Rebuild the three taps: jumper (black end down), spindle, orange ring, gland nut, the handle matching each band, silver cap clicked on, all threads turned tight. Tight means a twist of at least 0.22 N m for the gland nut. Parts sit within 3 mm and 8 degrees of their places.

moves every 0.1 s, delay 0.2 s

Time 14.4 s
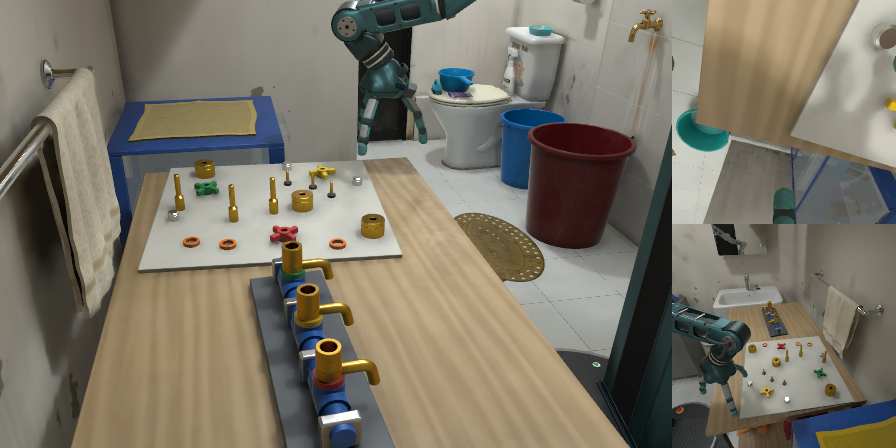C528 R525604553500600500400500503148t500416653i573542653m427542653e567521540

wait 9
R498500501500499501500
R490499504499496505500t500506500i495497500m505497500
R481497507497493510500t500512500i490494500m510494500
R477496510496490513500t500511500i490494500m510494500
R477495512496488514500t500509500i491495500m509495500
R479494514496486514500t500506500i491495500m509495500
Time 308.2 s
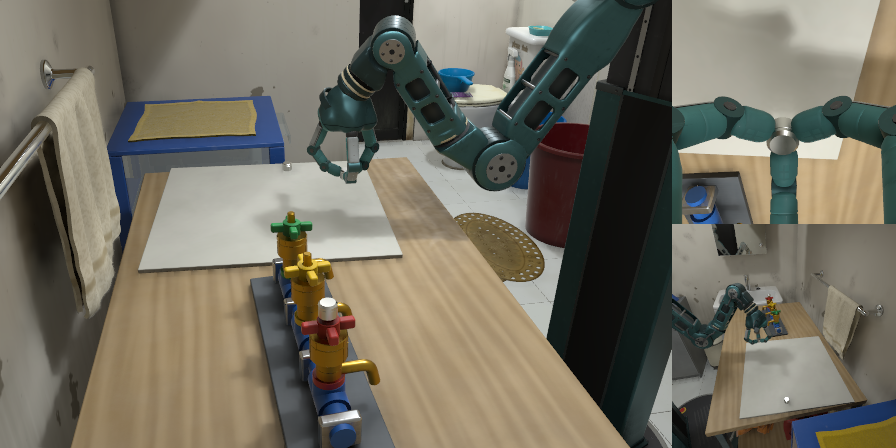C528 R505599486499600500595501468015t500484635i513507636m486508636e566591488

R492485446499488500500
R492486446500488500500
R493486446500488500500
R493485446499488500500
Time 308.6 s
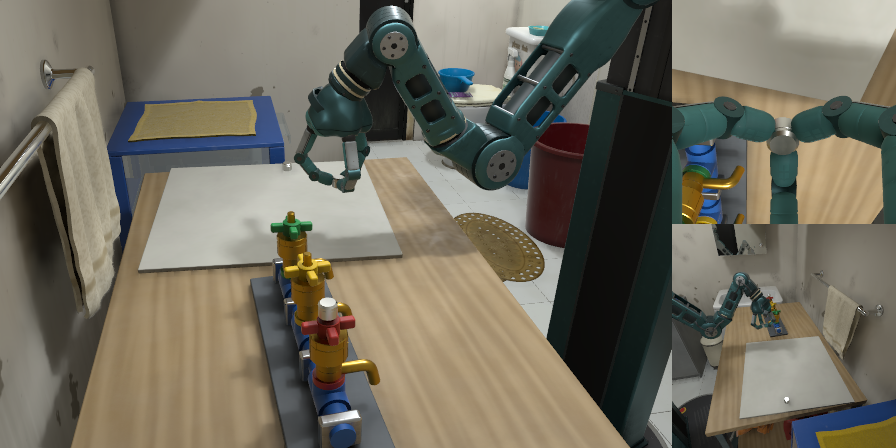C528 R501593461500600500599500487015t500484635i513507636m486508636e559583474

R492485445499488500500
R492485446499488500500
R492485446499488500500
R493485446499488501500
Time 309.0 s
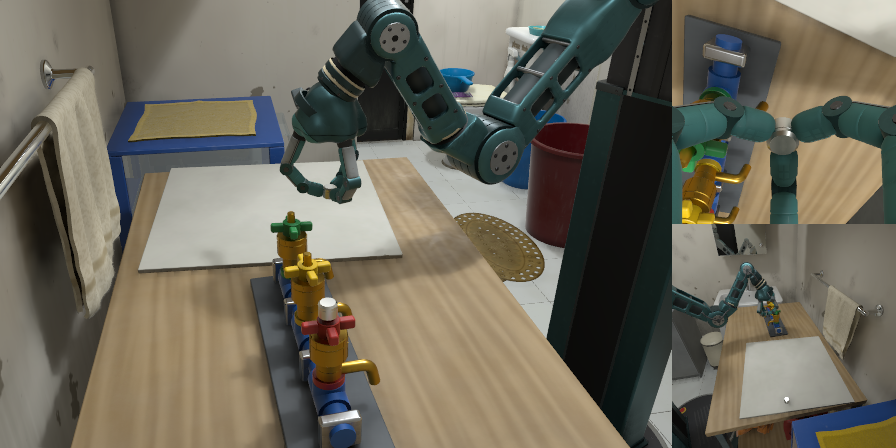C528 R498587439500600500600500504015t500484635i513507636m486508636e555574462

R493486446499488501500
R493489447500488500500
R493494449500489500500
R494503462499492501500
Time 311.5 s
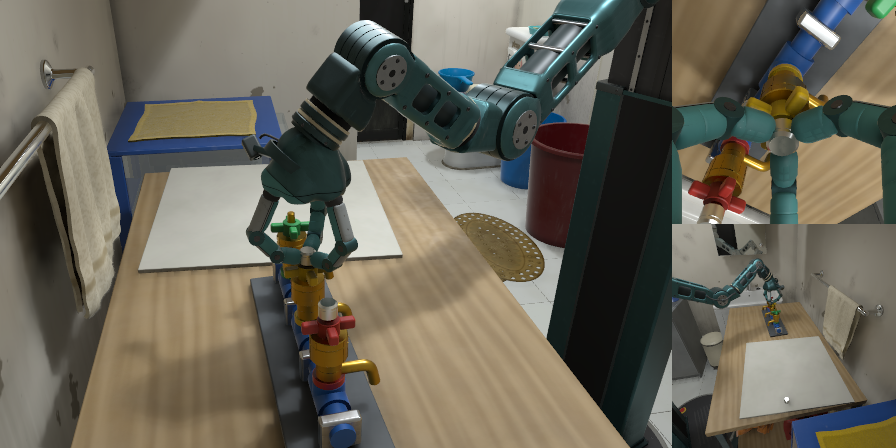C528 R493590403498600498595502532015t500485635i513507635m485508635e554562448

R499497501
hold
hold
R500500501t500519484i475486475m525486476
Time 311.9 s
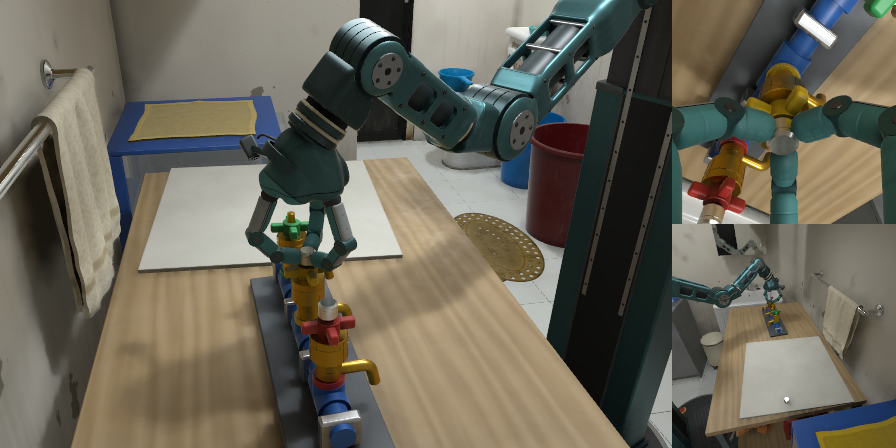C528 R493590403500600500595500532015t500485635i513507636m485508635e554561447

R499501501t500507495i490494493m510494493
Rt500499500i500500501m500500501
R499502501t500498500i501500500m499500500
Rt500498500i502501500m498501500
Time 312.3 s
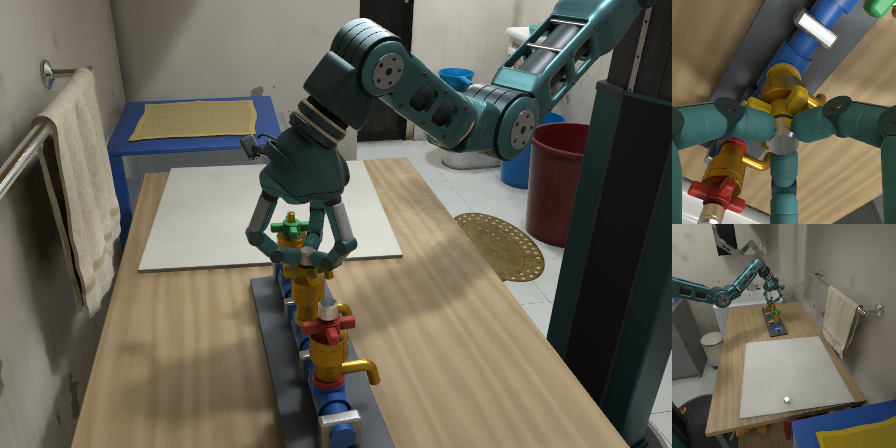C528 R493590403500600499595500532015t500484636i512507636m485508636e554561447

Rt500498500i502501500
Rt500495500i506503500m496502500
R500499500t500497500i504502500m497502500
R500493500t500495500i505503500m494503500
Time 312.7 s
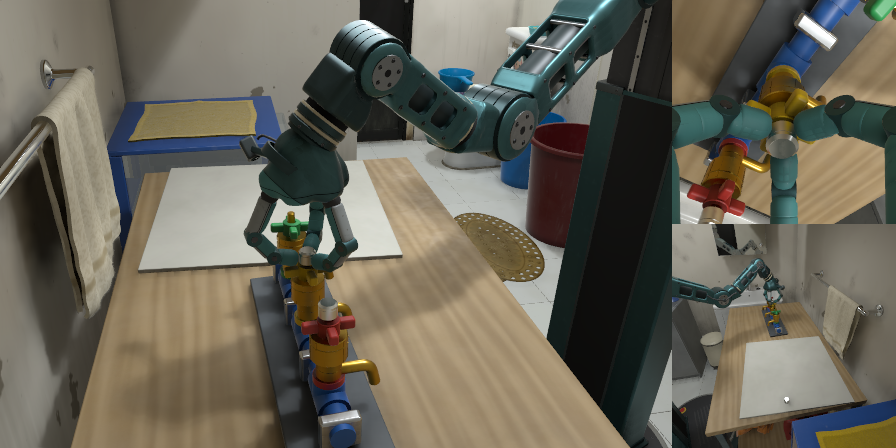C528 R493590403500600499595500531021t500481636i515509636m483510636e554562448

R500485501m498501500
R499477508500501500500t500498501
R498474520500504500500
R495482537500507500500
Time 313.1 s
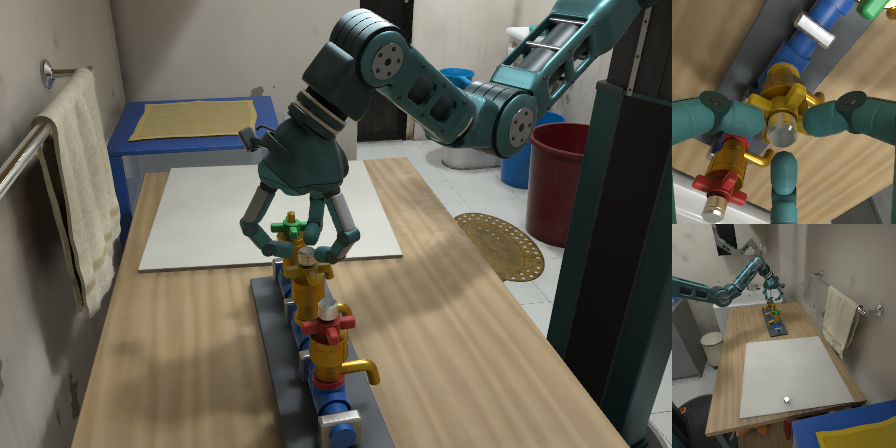C528 R493585404500600499595500531031t500476636i520511636m479512636e553560447

R494494550500509500500m500500501
R493506557501510499500
R493511557501510499500
R493513556500511499500
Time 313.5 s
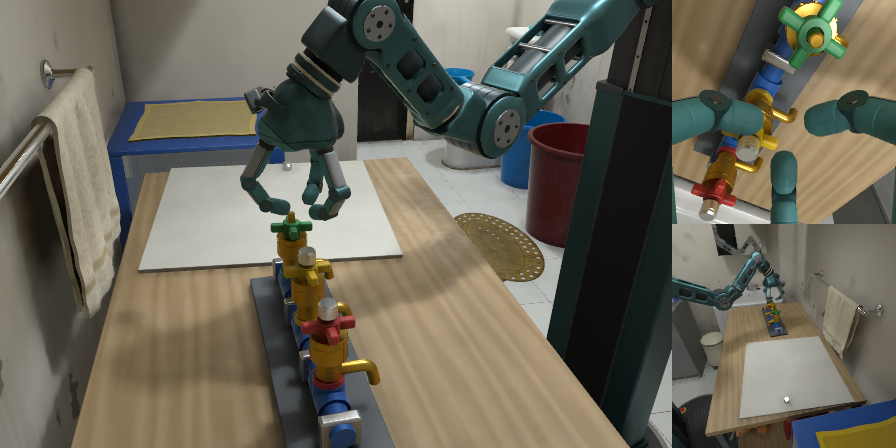C528 R490581422500600499598501520031t500476637i520512636m479512637e551565455

R493514556500511500500
R492514556501510500500
R493514557501510500500
R493513557501511500500
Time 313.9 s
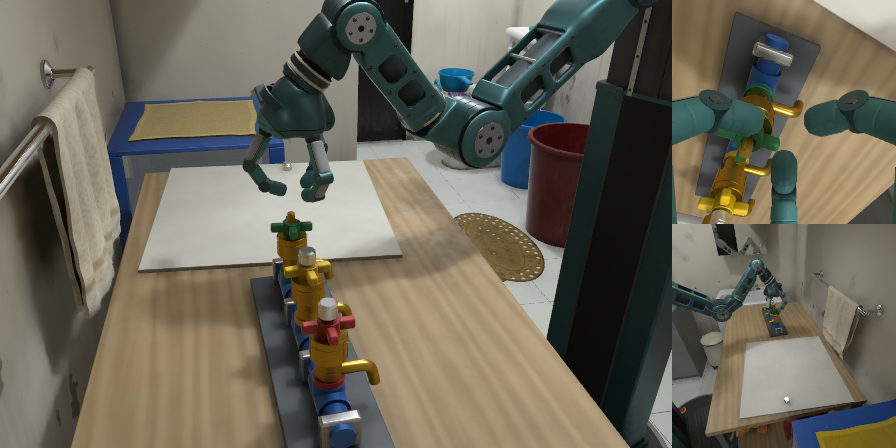C528 R487587445500600499600500505031t500476637i520512636m479512637e550572468

R493514557500511500500
R493514556500510500500
R493514556501510500500
R493513556501510500500
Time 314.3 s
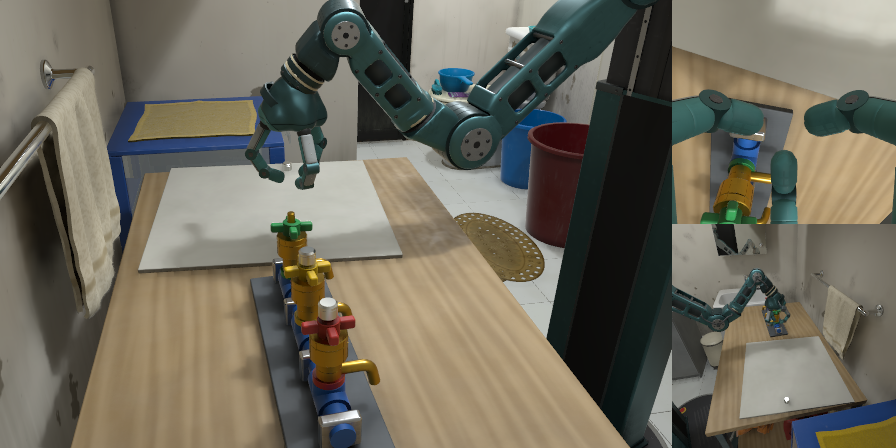C528 R484593469500600499599500490031t500476637i520512636m479512637e551578480

R493513556500510500500
R493514556500511500500
R493514557501511500500
R493513557501510500500
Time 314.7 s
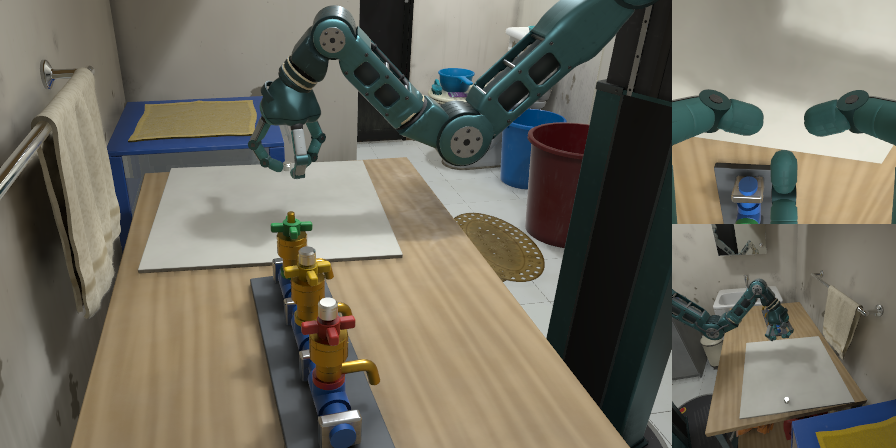C528 R482597489500600499597500477031t500476637i520512636m479512637e551580489

R493513556500510500500
R492513556500510501500
R492513556501511501500
R493513556501511500500
